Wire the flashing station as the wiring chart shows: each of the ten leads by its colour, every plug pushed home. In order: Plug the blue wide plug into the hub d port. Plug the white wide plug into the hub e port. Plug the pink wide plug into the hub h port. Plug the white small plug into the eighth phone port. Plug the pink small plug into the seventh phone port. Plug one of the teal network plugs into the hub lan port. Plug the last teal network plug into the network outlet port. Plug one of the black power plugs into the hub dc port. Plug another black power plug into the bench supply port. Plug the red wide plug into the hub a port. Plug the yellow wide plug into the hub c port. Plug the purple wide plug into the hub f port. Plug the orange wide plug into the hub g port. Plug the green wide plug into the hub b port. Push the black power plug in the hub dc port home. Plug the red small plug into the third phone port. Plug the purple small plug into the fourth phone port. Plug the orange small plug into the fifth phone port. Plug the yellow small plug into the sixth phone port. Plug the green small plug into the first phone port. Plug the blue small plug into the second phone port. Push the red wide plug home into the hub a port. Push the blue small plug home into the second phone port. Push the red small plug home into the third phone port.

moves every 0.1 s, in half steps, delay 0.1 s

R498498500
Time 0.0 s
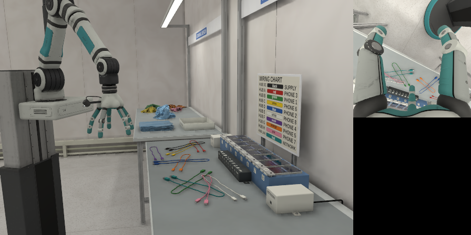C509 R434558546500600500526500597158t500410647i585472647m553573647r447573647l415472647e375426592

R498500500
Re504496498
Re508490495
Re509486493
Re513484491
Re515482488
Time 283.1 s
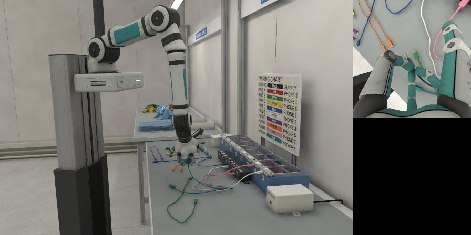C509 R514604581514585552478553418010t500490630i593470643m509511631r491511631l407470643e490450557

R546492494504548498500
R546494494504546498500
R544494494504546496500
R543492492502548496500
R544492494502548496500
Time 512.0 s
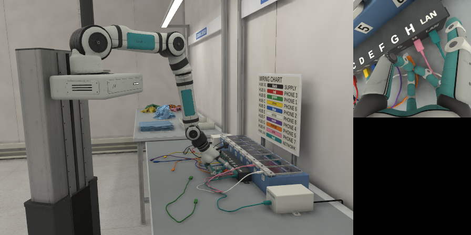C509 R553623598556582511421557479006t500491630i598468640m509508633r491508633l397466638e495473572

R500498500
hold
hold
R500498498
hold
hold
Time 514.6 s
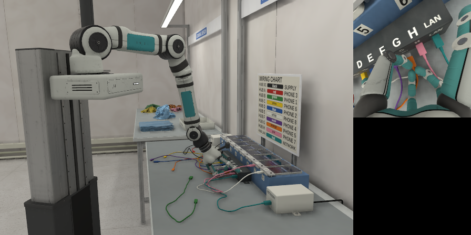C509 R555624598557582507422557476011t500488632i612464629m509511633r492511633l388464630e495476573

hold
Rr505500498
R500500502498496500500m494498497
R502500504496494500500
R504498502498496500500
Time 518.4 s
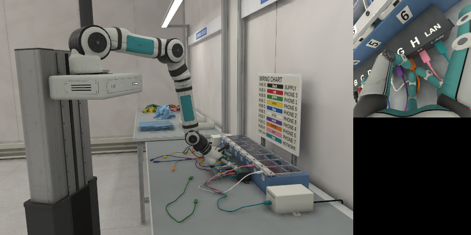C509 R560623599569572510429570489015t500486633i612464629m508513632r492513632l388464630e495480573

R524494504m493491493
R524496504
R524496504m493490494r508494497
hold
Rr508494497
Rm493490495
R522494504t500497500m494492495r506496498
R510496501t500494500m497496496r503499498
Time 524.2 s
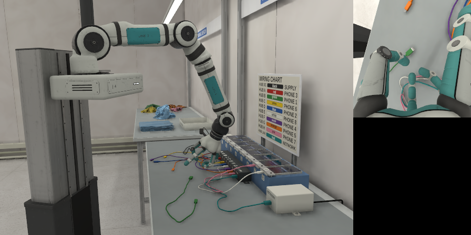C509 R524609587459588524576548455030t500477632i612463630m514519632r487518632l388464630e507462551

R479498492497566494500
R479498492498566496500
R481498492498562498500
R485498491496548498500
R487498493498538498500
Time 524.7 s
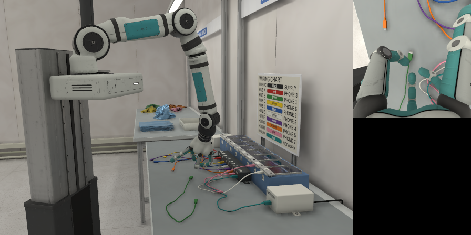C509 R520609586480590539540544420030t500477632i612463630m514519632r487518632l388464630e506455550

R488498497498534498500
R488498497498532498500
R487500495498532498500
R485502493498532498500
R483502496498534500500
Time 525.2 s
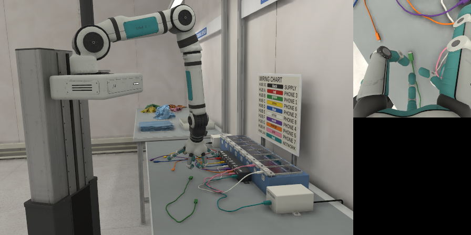C509 R518609585495591541511541410030t500477632i612463630m514519632r487518632l388464630e505452551

R479506494498534500500
R473516491498534500500
R473518491498530500500
R485510493498516498500
hold
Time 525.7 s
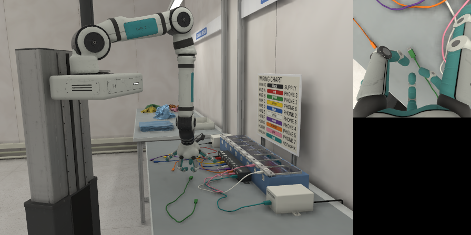C509 R513612583507592539482539410030t500477632i612463630m514519632r487518632l388464630e503453556

hold
R499514508500504500500
R502530516500506500500
R504538520500506500500
R504538520500506500500
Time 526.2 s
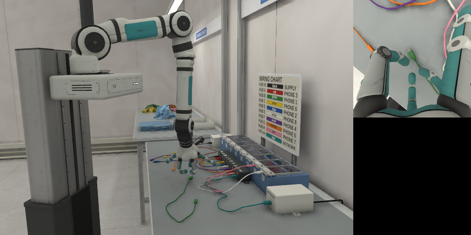C509 R513618585509592537478539410030t500477632i612463630m514519632r487518632l388464630e503459559

R501532512
R498524504502502498500
R498520500
R498518500
R500510500500500500500
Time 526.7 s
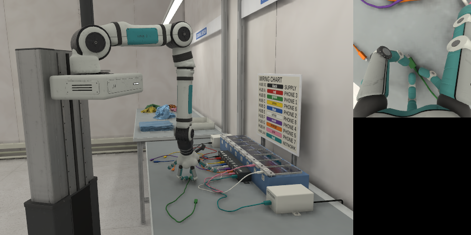C509 R514625588510592538476539411030t500477632i612463630m514519632r487518632l388464630e503466561

R498504500
Rm500501501r500501501
Rr500502501
Rt500502500m499500501r501500501
Rt500505500m497497501r503497501
Rt500508500m495494500r505494500
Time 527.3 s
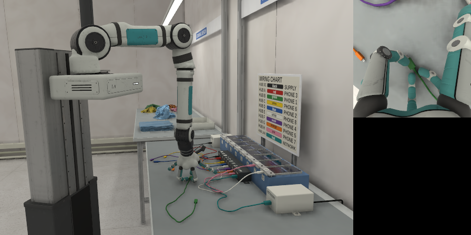C509 R514626588510592537475538411029t500478632i612463630m514518632r486517632l388464630e502467561

R498504502t500510500m493492500r507492500
Rt500501499m498499499r502499499
Rt500503498i497501502m497498498r503498498l505501504
Rt500503498i494502505m497497498r503497498l506502505
Ri494502505m497497499l506502505
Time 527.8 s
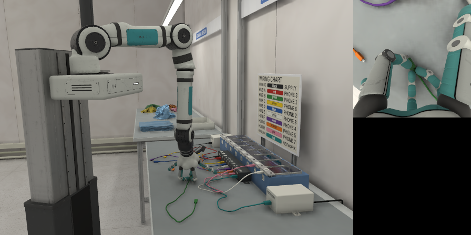C509 R514627588510592537475538411014t500486631i610464631m510512632r490512632l390464631e502467561

Ri494502505r503497499l506502505
Ri494502505l506502505
Rt500501500i494502505l506502504
Ri494502504l506502504
R498502500i496501502l505502503
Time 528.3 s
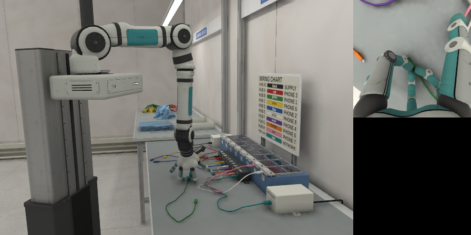C509 R514627588510592537475539411009t500490630i603467638m509510632r491510632l398467638e503467561

Ri499500501l506502504
Ri497501501
Rm497499499l504501502
Ri501500499
hold
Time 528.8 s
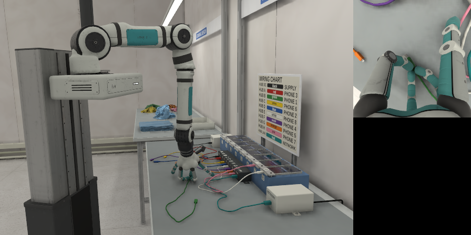C509 R514627588510592537475539411008t500490630i596469642m509510632r491509632l405469643e503467561

hold
hold
hold
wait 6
R498496500
R498488500
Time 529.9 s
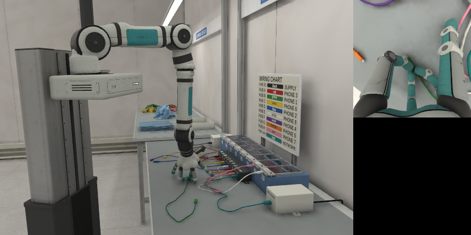C509 R514627588510592537475538411008t500490630i597468642m509510632r491509632l406470643e503467561

R498478500
R498470498r503498498
R498462498
R498462498
R498476500t500501500
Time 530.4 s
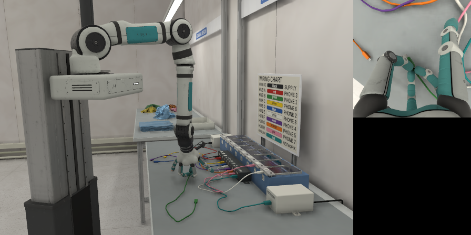C509 R514621588510592538475539411008t500490630i597468642m509509632r491509632l406469643e502461561

hold
R498498498m497499498
hold
Rr504498498
B498504500
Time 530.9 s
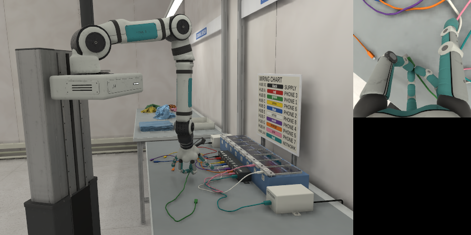C509 R514618588510592538475539411007t500491630i597468642m509509632r491509632l406469643e502458561

B496510500
B493518500
B490524500
B487530500
B485535500
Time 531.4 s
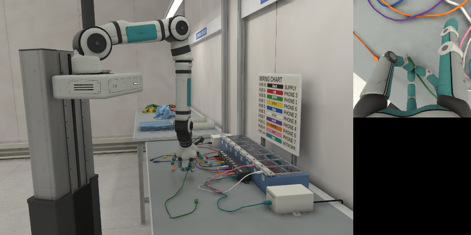C509 R513618598510592538475539411007t500491630i597468642m509509632r491509632l406469643e500459569

B484538500
B483540500
B483542499
B483542499
B483540500
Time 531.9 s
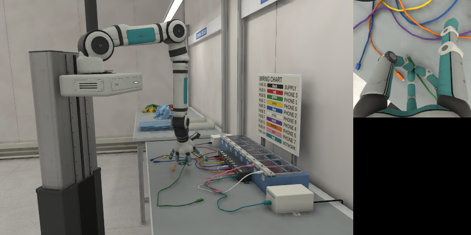C509 R509618621510592538475539411007t500491630i597468642m509509632r491509632l406469643e497458591

B484537500
B486534500
B488529500
B490523500
B493516500
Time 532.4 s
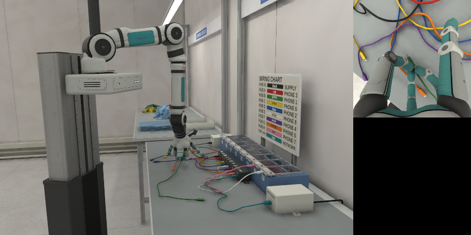C509 R507618642510592538475539411007t500491630i597468642m509509632r491509632l406469643e494458612

B496509500
hold
hold
hold
hold
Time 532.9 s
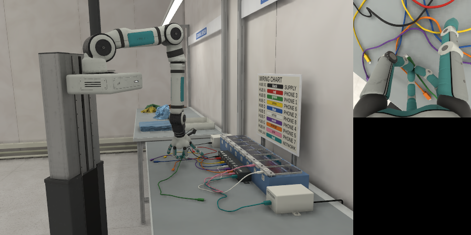C509 R506618645510592538475539411007t500491630i597468642m509509632r491509632l406469643e494458617

hold
R498498498
hold
B500501500
R498498496 B499502500
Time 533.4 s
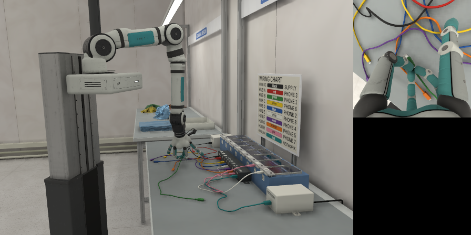C509 R506618645510592538475539411007t500491630i597468642m509509632r491509632l406469643e494458617

R497498494
R497498492 B499502500
R499498492 B499503500
R499498492 B499504500
R499498490 B498504500
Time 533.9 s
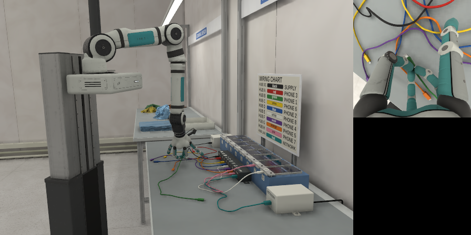C509 R506618645510592538475539411007t500491630i597468642m509509632r491509632l406469643e494458618

R499498488 B498504500
R499498488 B498505500
R499498488 B498506500
R499498486 B498506500
R500498484 B497506500
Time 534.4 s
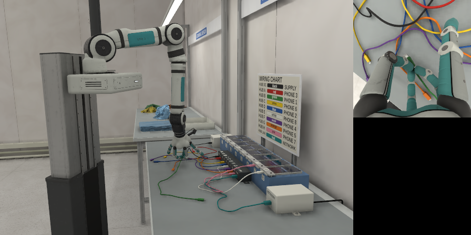C509 R506618645510592538475539411007t500491630i597468642m509509632r491509632l406469643e495458618

R500498484 B497507500
R498498484 B497507500
R500498482 B497507500
R502498480 B497508500
R500498480 B496509500
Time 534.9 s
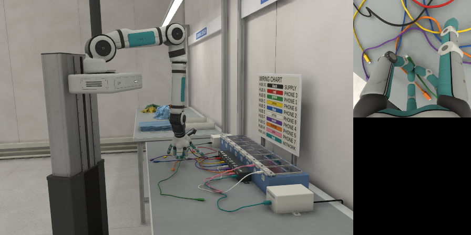C509 R506618645510592538475539411007t500491630i597468642m509509632r491509632l406469643e496458619

R500498482 B496509500
R500498480 B496509500
R502498478 B496510500
R502498476 B496511500
R500498476 B496511500
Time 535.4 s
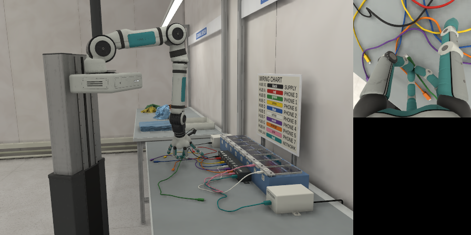C509 R506618645511592538475539411007t500491630i597468642m509509632r491509632l406469643e497458620

R500498476 B496511500
R501498474 B495511500
R501498474 B495511500
R501498474 B495512500
R501498474 B495513500
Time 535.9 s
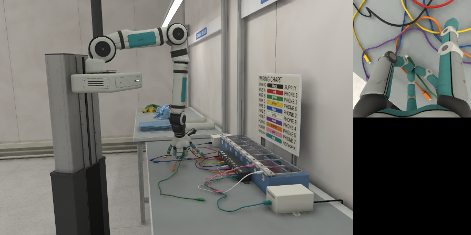C509 R506618645510592538475539411007t500491630i597468642m509509632r491509632l406469643e499458620

R501498472 B495513500
R501498472 B495513500
R503498470 B494513500
R501498470 B494513500
R501498470 B494514500
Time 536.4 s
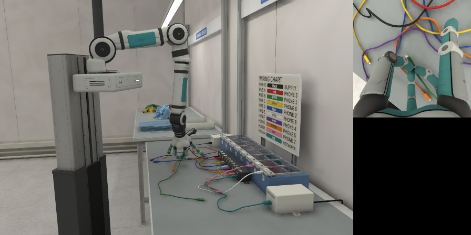C509 R506618645510592538475539411007t500491630i597468642m509509632r491509632l406469643e500458621

R503498470 B494514500
R501498470 B494514500
R501498468 B494515500
R503498466 B494515500
R503498468 B494515500
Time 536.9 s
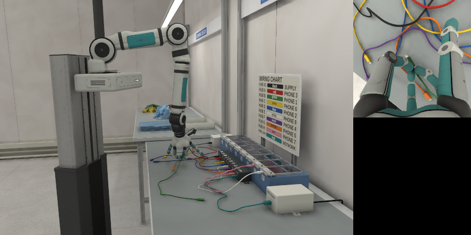C509 R506618645510592538475539411007t500491630i597468642m509509632r491509632l406469643e500458621

R503498466 B494515500
R503498466 B494515500
R501498466 B494515500
R501498466 B494516500
R503498466 B493516500
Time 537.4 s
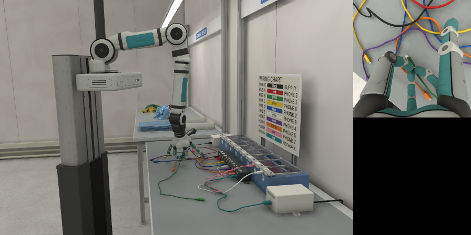C509 R506618645510592538475539411007t500491630i597468642m509509632r491509632l406469643e500458621

R503498468 B493516500
R503498466 B494515500
R503498466 B494515500
R502500464 B493516500
R503498466 B493516500
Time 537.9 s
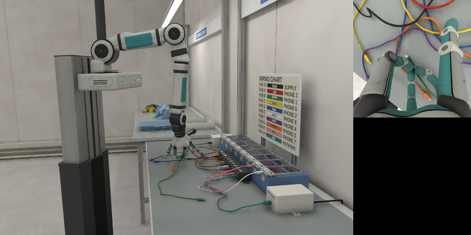C509 R506618645510592538475539411007t500491630i597468642m509509632r491509632l406469643e498458621

R503498468 B493516500
R503498466 B494516500
R502498464 B494516500
R502498464 B493516500
R503498466 B493516500
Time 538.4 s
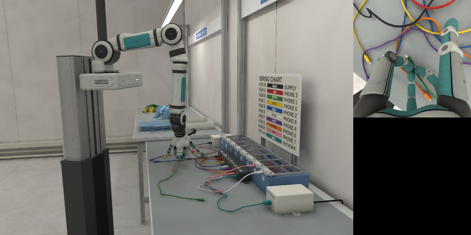C509 R506618645510592538475539411007t500491630i597468642m509509632r491509632l406469643e496458621

R503498466 B494516500
R503500466 B494516500
R503500466 B493516500
R501498466 B493515500
R501498468 B494515500
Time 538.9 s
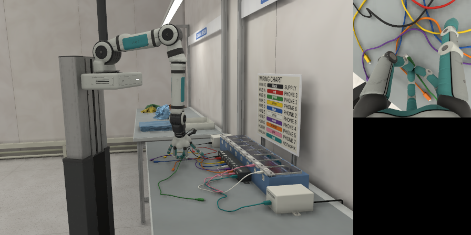C509 R506618645510592538475539411007t500491630i597468642m509509632r491509632l406469643e493459623

R503498468 B494515500
R503498468 B494515500
R503498468 B494515500
R503498468 B494515500
R501498470 B494515500
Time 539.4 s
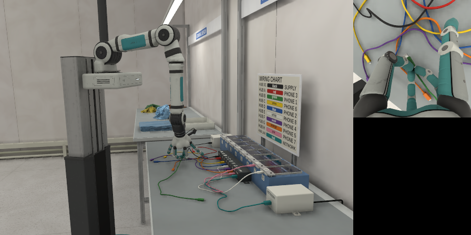C509 R506618645511592538475539411007t500491630i597468642m509509632r491509632l406469643e490459625

R501498470 B494514500
R501500470 B494514500
R503500470 B494514500
R503498470 B494514500
R501498472 B495513500
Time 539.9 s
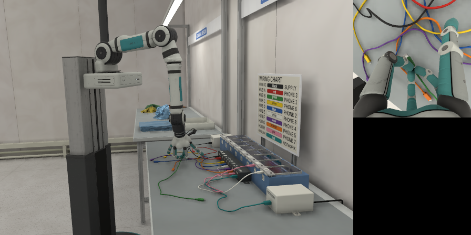C509 R506618645510592538475539411007t500491630i597468642m509509632r491509632l406469643e486459627

R501498472 B495513500
R501498472 B495513500
R501498474 B495512500
R502498476 B495512500
R501498474 B495512500
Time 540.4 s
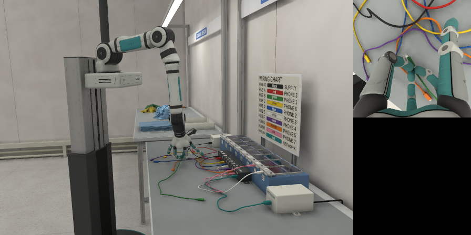C509 R506618645510592538475539411007t500491630i597468642m509509632r491509632l406469643e483460630

R502498476 B495511500
R502498478 B496511500
R502498476 B496511500
R502498478 B496510500
R500498480 B496509500
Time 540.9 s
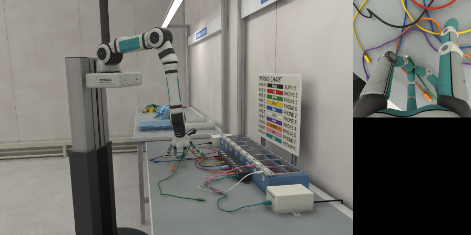C509 R506618645510592538475539411007t500491630i597468642m509509632r491509632l406469643e480461633

R500498480 B496509500
R500500482 B496509500
R500500482 B496509500
R500498484 B497508500
R500498484 B497508500
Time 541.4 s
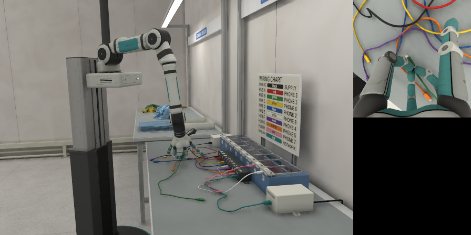C509 R506618645511592538475539411007t500491630i597468642m509509632r491509632l406469643e478462636

R500498484 B497507501
R499498486 B497507500
R501498486 B497506500
R501498488 B498506500
R499498490 B498505500
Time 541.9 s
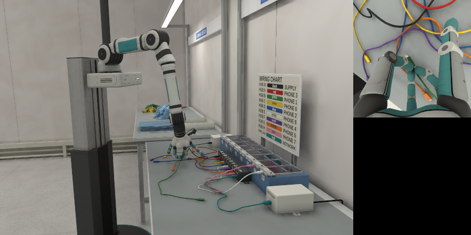C509 R506618645510592538475539411007t500491630i597468642m509509632r491509632l406469643e476462638

R499500490 B498505500
R499498490 B498505500
R499498492 B498504500
R499498494 B499503500
R499498494 B499503500
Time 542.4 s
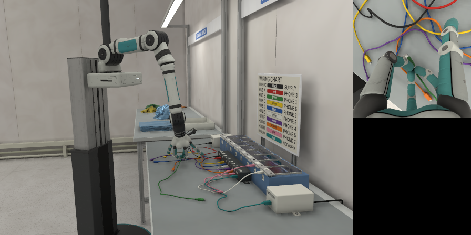C509 R506618646510592538475539411007t500491630i597468642m509509632r491509632l406469643e475463640

R499498494
R498498496 B499502500
hold
hold
R500498500
